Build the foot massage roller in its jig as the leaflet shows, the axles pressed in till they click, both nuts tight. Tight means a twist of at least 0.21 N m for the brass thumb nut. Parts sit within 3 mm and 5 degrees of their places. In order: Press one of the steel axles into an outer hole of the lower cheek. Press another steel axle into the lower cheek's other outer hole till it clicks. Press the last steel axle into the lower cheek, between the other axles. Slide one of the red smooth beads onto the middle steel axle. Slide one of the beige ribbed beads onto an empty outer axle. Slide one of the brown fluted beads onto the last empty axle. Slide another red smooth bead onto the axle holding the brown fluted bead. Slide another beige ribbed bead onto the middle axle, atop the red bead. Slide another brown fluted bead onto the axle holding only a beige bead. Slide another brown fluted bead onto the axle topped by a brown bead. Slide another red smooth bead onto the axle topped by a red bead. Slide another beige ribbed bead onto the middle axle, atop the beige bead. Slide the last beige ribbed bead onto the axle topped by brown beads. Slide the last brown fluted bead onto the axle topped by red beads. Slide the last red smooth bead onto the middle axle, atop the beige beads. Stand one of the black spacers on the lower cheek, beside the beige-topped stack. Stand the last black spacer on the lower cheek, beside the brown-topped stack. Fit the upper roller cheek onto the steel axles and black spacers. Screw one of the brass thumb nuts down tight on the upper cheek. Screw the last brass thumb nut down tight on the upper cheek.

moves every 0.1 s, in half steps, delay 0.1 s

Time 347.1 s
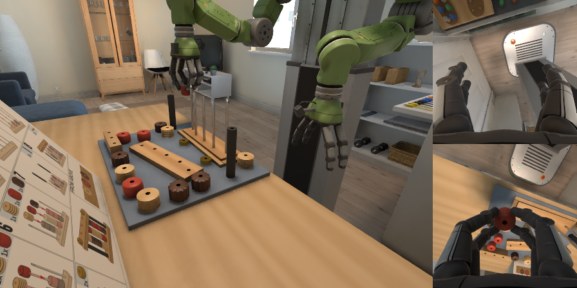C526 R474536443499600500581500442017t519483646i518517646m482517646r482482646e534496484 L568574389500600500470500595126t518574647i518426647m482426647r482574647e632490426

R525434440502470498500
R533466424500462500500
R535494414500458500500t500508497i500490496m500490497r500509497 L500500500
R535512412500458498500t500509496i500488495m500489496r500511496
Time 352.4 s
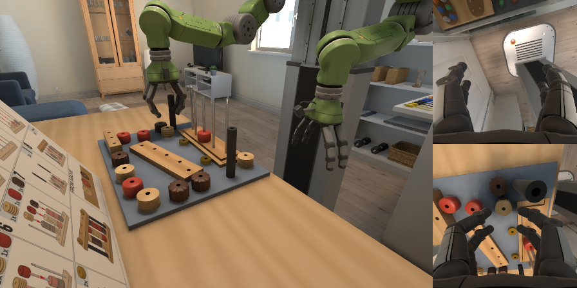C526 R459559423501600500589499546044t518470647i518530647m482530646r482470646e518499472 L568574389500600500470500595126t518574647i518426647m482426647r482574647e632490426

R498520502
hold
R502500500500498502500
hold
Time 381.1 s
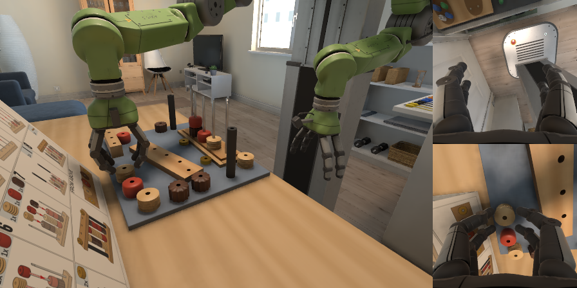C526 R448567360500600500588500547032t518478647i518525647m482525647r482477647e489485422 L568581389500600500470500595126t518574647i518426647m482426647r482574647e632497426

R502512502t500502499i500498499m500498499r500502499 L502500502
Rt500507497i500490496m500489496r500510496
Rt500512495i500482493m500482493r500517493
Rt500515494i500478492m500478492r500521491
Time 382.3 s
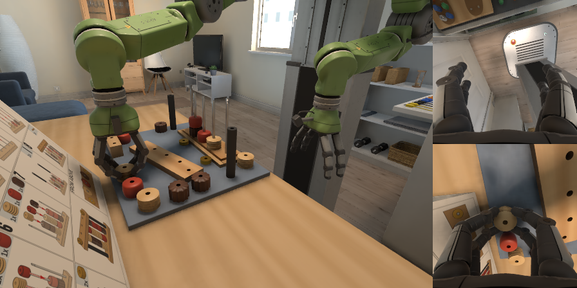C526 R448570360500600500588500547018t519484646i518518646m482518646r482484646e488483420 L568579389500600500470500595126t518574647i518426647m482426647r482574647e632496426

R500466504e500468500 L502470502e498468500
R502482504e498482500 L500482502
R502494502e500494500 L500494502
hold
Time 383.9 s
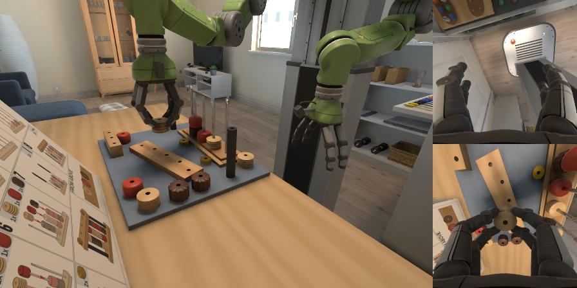C526 R467547380499600499587502549018t519484646i518518646m482518646r482484646e506498444 L568574389500600500470500595126t518574647i518426647m482426647r482574647e632489426

R557450561502498498500i501480492m501480492r501519492
R559450561502496498500i501481492m501480492r501519492
R559450561i501481492m501480492r501519492
R553458557i501481492m501480492r501519492
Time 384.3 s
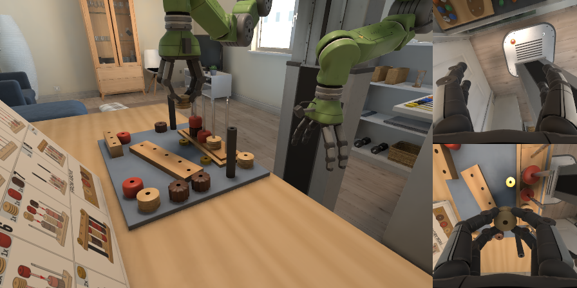C526 R481534395499600498586502550018t519484646i518518646m482518646r482484646e517498460 L568574389500600500470500595126t518574647i518426647m482426647r482574647e632489426

R547470551504498498500i501481492m501480492r501519492
R537482541i501481492m501480492r501519492
R528492530502498498500i502480492m502480492r502519492
R518498516i502480492m502480492r502519492
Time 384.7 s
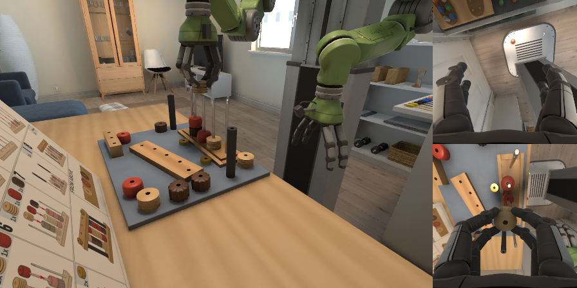C526 R489530404499600499586501551018t519484646i518518646m482518646r482484646e522495467 L568574389500600500470500595126t518574647i518426647m482426647r482574647e632489426

R506500506i502481492m502480492r502519492
Ri502481492m502480492r502519492
Ri502481492m502480492r502519492
R500500500i502481492m502480492r502519492
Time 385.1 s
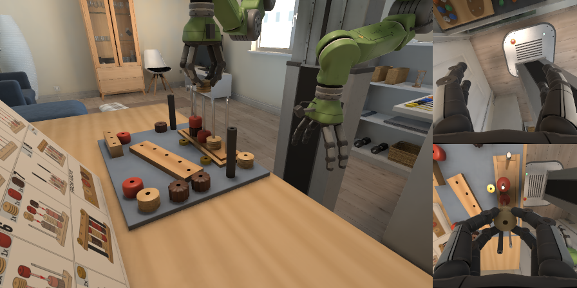C526 R490530405500600500586500552018t519484646i518518646m482518646r482484646e523495469 L568574389500600500470500595126t518574647i518426647m482426647r482574647e632489426

Ri502481492m502480492r502519492
Ri502481492m502480492r502519492
Ri502481492m502480492r502519492
Ri502481492m502480492r502519492
R500506500i502481492m502480492r502519492
R498514500i502481492m502480492r502519492
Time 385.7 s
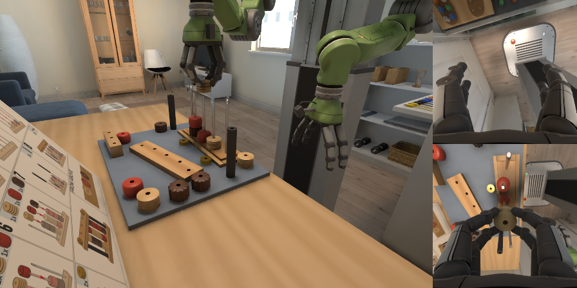C526 R491530405500600500586500552018t519484646i518518646m482518646r482484646e523495469 L568574389500600500470500595126t518574647i518426647m482426647r482574647e632489426

R498518500i502481492m502480492r502519492
R500520502i502481492m502480492r502519492e502508504
R500530502i502481492m502480492r502519492e504508508
R500548502i502481492m502480492r502519492e506514512
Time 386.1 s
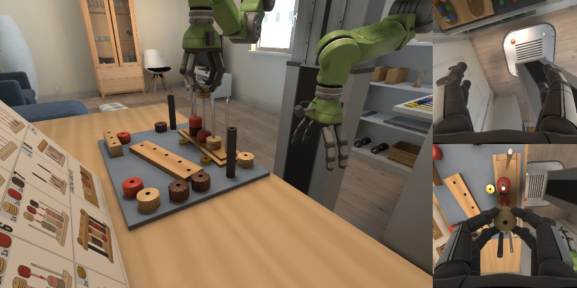C526 R490534405500600500586500552018t519484646i518518646m482518646r482484646e523497470 L568574389500600500470500595126t518574647i518426647m482426647r482574647e632489426

R500558500i502481492m502480492r502519492
R500562500i502481492m502480492r502519492
R500564500i502481492m502480492r502519492
R500564502i502481492m502480492r502519492
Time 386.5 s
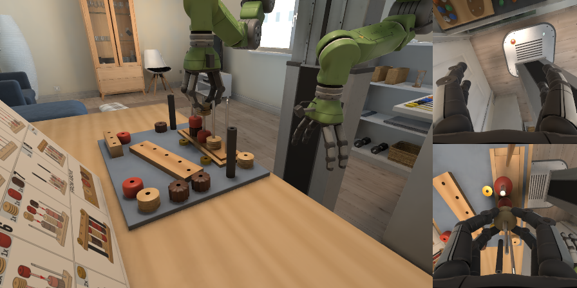C526 R490548405500600500586500552018t519484646i518518646m482518646r482484646e524502471 L568574389500600500470500595126t518574647i518426647m482426647r482574647e632490426

R500556502i502481492m502480492r502519492
R500542500i502481492m502480492r502519492
R502524502i502481492m502480492r502519492
R500508502i502481492m502480492r502519492
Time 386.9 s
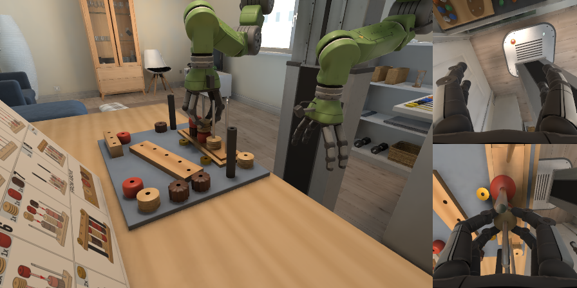C526 R490559405500600500586500552018t519484646i518518646m482518646r482484646e525507473 L568574389500600500470500595126t518574647i518426647m482426647r482574647e632490426

Ri502481492m502480492r502519492
Ri502481492m502480492r502519492
Rt499513495i502482493m502482493r502517493
Rt499506498i501492498m501492498r501508498
R500498500t500499500i500500501m500500501r500500501
Ri500501500m500501500r500499500
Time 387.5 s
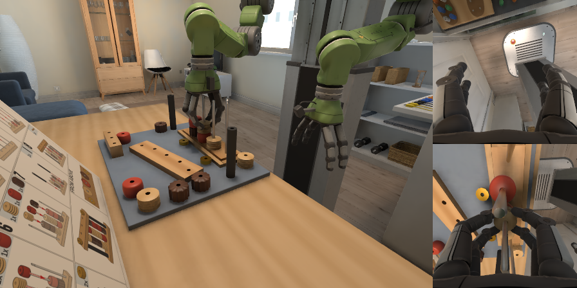C526 R490559405500600500586500552020t519483646i518519646m482519646r482483646e525507473 L568574389500600500470500595126t518574647i518426647m482426647r482574647e632490426

R500496500t500499499i500501499m500501499r500499499
R500474500500502500500t500498500i500501499m500502499r500499499
R500442498t500496500i500503500m500503500r500497500
R500418488500506500500t499489500i500510500m500511500r500489500
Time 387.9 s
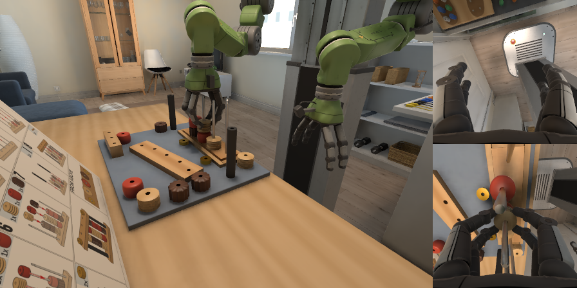C526 R490557405500600500586500551024t519481646i518521646m482521646r482481646e525506473 L568574389500600500470500595126t518574647i518426647m482426647r482574647e632490426

R502406480500514500500i500511500m500509500r500489500
R500410470502520500500t500494500i500506500m500506500r500492500
R501420460502524500500r500497500e483438458 Le500502500
R501452440500536498500e483448448
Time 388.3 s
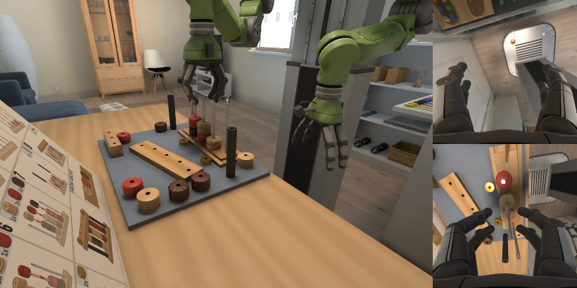C526 R490536400499600500591501540044t519471646i518531646m482530646r482470646e521495465 L568574389500600500470500595126t518574647i518426647m482426647r482574647e632490426

R501494420500550498500e479478436
R501522408500558500500e479508422 Le500502500
R501532404498560500500
R501536402498560500500
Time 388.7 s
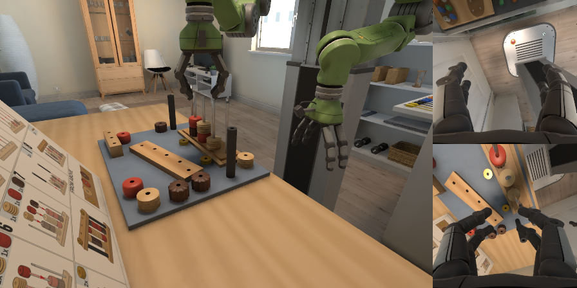C526 R491534385500600501600500509044t519471646i518530646m482530646r482470646e518493453 L568574389500600499470501595126t518574647i518426647m482426647r482574647e632490426

R501540404498560502500
R503550412496556502500
R503564424496548500500
R501570442496538500500
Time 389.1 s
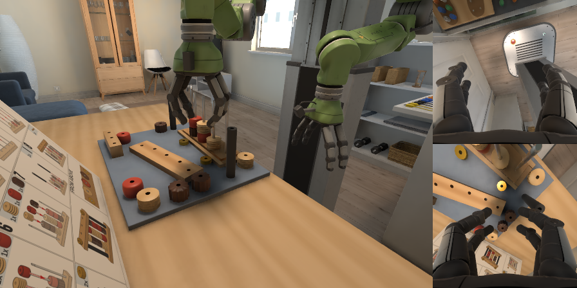C526 R491544363500600502594501465044t519471646i518530646m482530646r482470646e514494435 L568574389500600500470500595126t518574647i518426647m482426647r482574647e632490426

R501570458496528502500
R500558474496520502500
R500544486494512500500
R500526496
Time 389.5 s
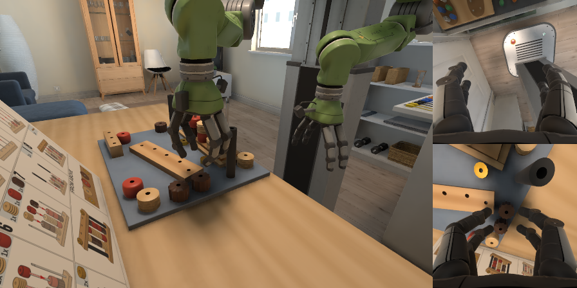C526 R491558353500600502583501445044t519471646i518530646m482530646r482470646e513493426 L568574389500600500470500595126t518574647i518426647m482426647r482574647e632490426

R500510502
hold
hold
hold
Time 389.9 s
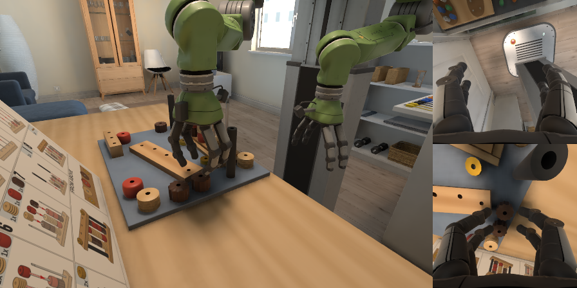C526 R491562352500600500582500443044t519471646i518530646m482530646r482470646e513494426 L568574389500600500470500595126t518574647i518426647m482426647r482574647e632490426

hold
R500500504
hold
hold
R500514504r500501500
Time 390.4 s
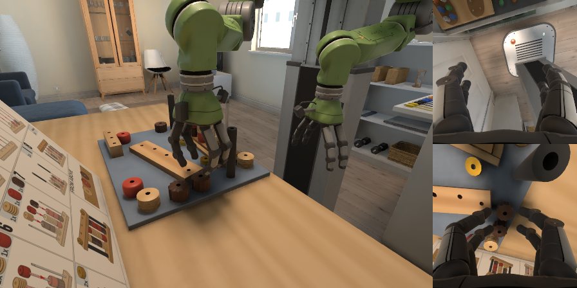C526 R491562352500600500582500443044t519471646i518530646m482530646r482470646e513494426 L568574389500600500470500595126t518574647i518426647m482426647r482574647e632490426

R502530504t500506500i500494500m500494500r500506500
R502536504t500511500i500489500m500489500r500512500
R500534502t500511500i500489500m500489500r500511500
R500524502t499500500i500498500m500498500r500502500
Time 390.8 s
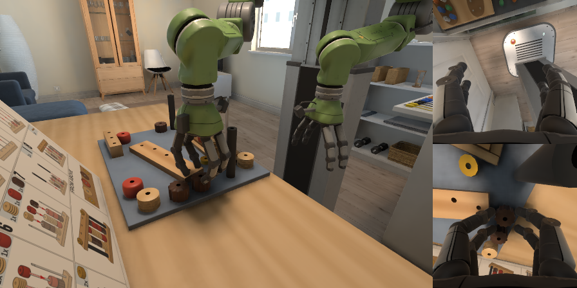C526 R492568353500600500582500443029t519479646i518523646m482523646r482478646e513495426 L568574389500600500470500595126t518574647i518426647m482426647r482574647e632490426

R500512502t500504498i500492497m500492497r500508497
Rt500509497i500486495m500486495r500514495
Rt500511497i500485495m500485495r500515495
Rr500514495
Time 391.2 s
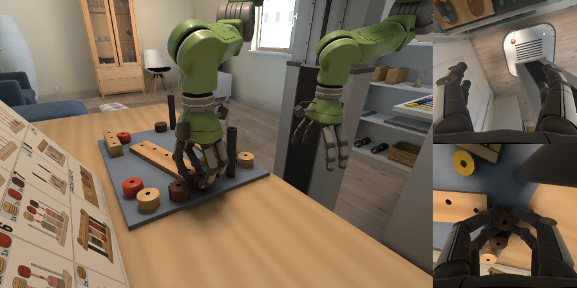C526 R492571353500600500582500443020t519482645i518518645m482517645r482483645e513495426 L568574389500600500470500595126t518574647i518426647m482426647r482574647e632490426

R500500502
hold
hold
R502466506500496500500
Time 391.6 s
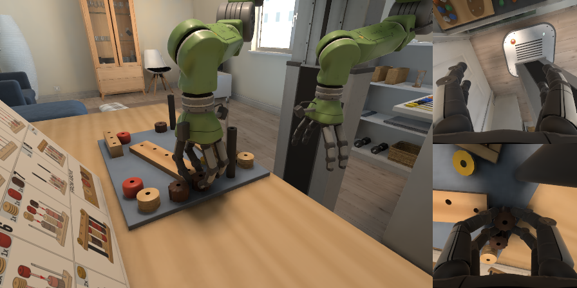C526 R492571352500600500582500443019t519483645i518518645m482517645r482483645e513495426 L568574389500600500470500595126t518574647i518426647m482426647r482574647e632490426

R502432512500492500500
R502410522500484500500t499509497i500486495m500486495r500514495
R506402536500474500500t499511496i500484494m500484494r500516494
R507402548502462500500t500512495i500482493m500482493r500519492
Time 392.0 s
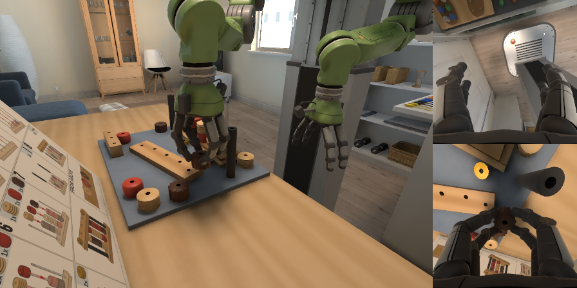C526 R492556356500600499587500451019t519483646i518518645m482517645r482483645e514496430 L568574389500600500470500595126t518574647i518426647m482426647r482574647e632490426

R509412558502454500500t500513495i500481493m500481493r500520492
R511430568502444500500
R511448578504438500500
R511458582504434500500
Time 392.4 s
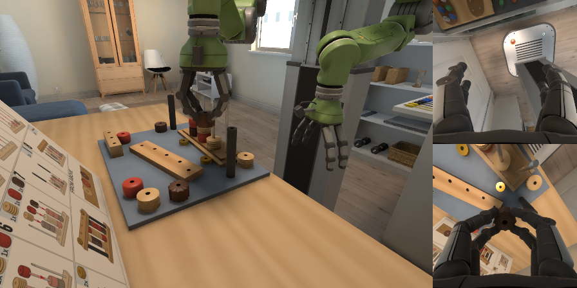C526 R494539369500600499599500487018t519483645i518517645m482517645r482484645e516496440 L568574389500600500470500595126t518574647i518426647m482426647r482574647e632490426

R513460582502434500500e517474568 Le500502498
R511466578502436500500e519466568 Le502504498
R509474572504440500500
R509486558504452500500
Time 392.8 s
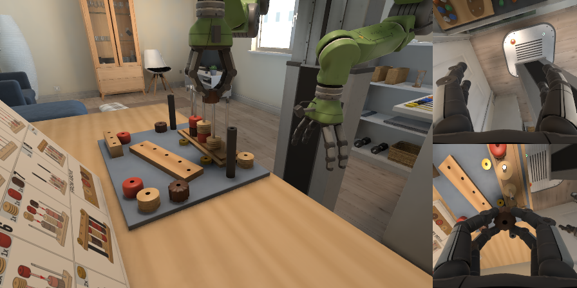C526 R497530388500600499592501540018t519483645i518517645m482517645r482484645e521491458 L568574389500600500470500595126t518574647i518426647m482426647r482574647e632490426

R505496542502466500500
R502500522502482500500
hold
hold
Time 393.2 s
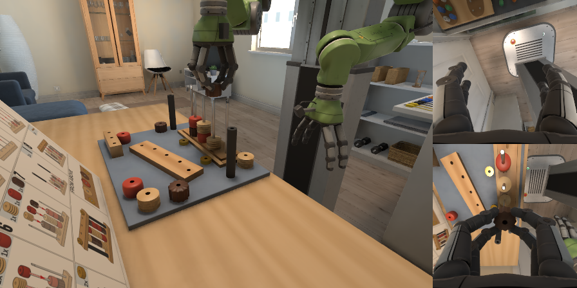C526 R498530394500600499584501554018t519483645i518517645m482517645r482484645e522490464 L568574389500600500470500595126t518574647i518426647m482426647r482574647e632490426

R500498500
hold
hold
hold
R500508500i501481492m501482492r501519492
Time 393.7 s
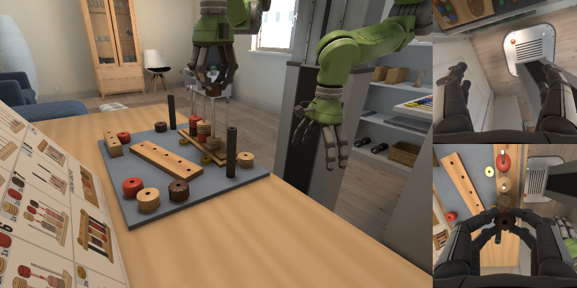C526 R498530394500600500584500554018t519483645i518517645m482517645r482484645e522490463 L568574389500600500470500595126t518574647i518426647m482426647r482574647e632490426

R500516500
R500520500
R500524500
R500536502
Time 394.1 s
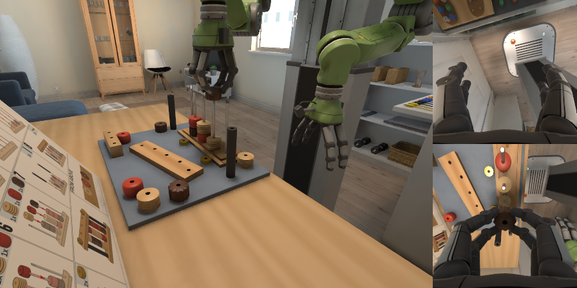C526 R498533394500600500584500554018t519483645i518517645m482516645r482484645e523492463 L568574389500600500470500595126t518574647i518426647m482426647r482574647e632490426

R500550502
R500560502
R500564502
R500564500
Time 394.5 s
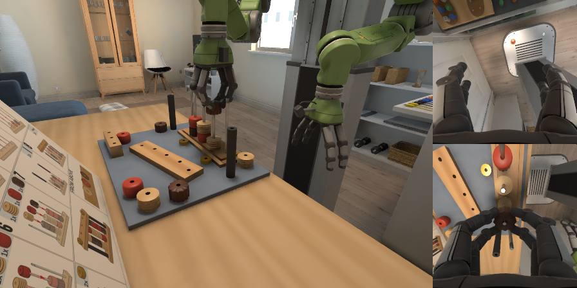C526 R498543394500600501584500554018t519483645i518517645m482516645r482484645e523497464 L568574389500600500470500595126t518574647i518426647m482426647r482574647e632490426

R500562502
R500552502
R500538502i501481492m501482492r501519492
R500520502i501481492m501482492r501519492
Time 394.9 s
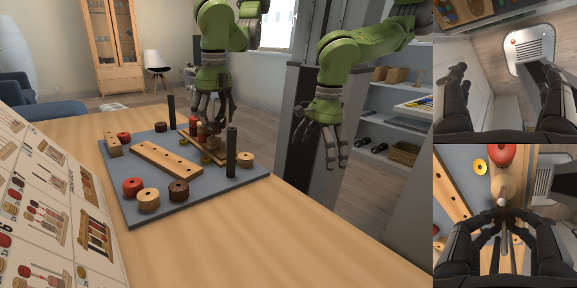C526 R498557394500600501584500554018t519483645i518517645m482516645r482484645e523502466 L568574389500600500470500595126t518574647i518426647m482426647r482574647e632490426

Rt499513494i501481492m501482492r501519492
Ri501481492m501482492r501519492
Ri501481492m501482492r501519492
Rt499510496i501485494m501486494r501514494
Rt500503499i500495499m500495499r500505499
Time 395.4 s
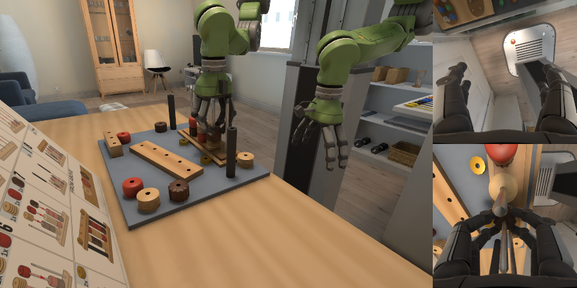C526 R498559394500600500584500554018t519483645i518517645m482517645r482484645e523503466 L568574389500600500470500595126t518574647i518426647m482426647r482574647e632490426

R500498500t500499500i500501500m500501500r500499500
Rt500499500i500501500m500501500r500499500
R500492500t500499500i500501500m500501500r500499500
R498464500t500498500i500502500m500502500r500498500
R498434496500496500500t500494500i500506500m500506500r500494500
R496414490500492500500t499489500i500511500m500511500r500489500
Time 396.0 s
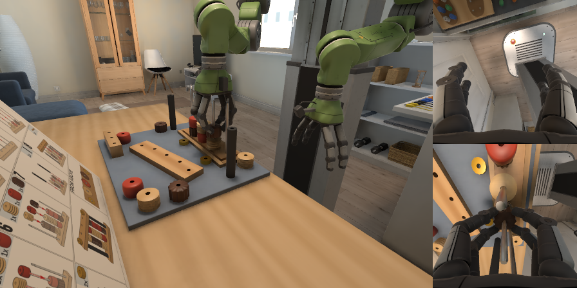C526 R498556394500600500584500554024t519480646i518520646m482519646r482481646e523502466 L568574389500600500470500595126t518574647i518426647m482426647r482574647e632490426

R494404486500492500500t499491501i500509501m500509501
R494404482502490498500i500505501
R490416474502484498500r500498501
R485452456500474500500
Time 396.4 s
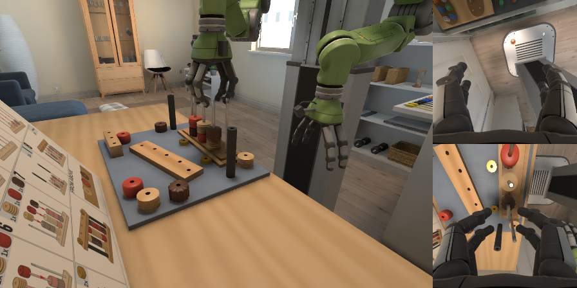C526 R497534390500600500580500560044t518470647i518530647m482529647r482470646e521491459 L568574389500600500470500595126t518574647i518426647m482426647r482574647e632490426

R479492440500464500500
R475524426500456500500
R471542418500450500500
R471548414498448500500
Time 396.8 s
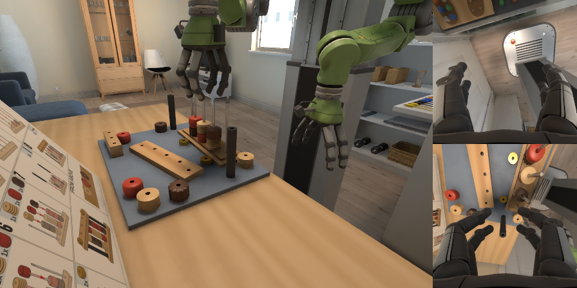C526 R492532378500600501563499578045t518470647i518530647m482530647r482470647e517488448 L568574389500600500470501595126t518574647i518426647m482426647r482574647e632490426

R469548414496450500500
R471550416496450502500
R471548420496450502500
R475546428496456500500
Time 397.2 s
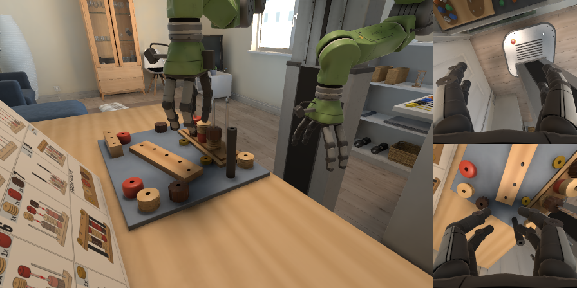C526 R486543359500600502528498596045t518470647i518530647m482530647r482470647e511485430 L568574389500600500470501595126t518574647i518426647m482426647r482574647e632490426

R479542440494464500500
R487534458494474502500
R492526476494484502500
R496516490
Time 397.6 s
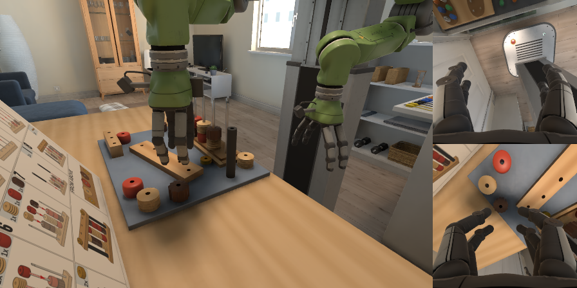C526 R481553345500600502501498600045t518470647i518530647m482530647r482470647e506477416 L568574389500600500470500595126t518574647i518426647m482426647r482574647e632490426

hold
R500500502498500500500
hold
hold
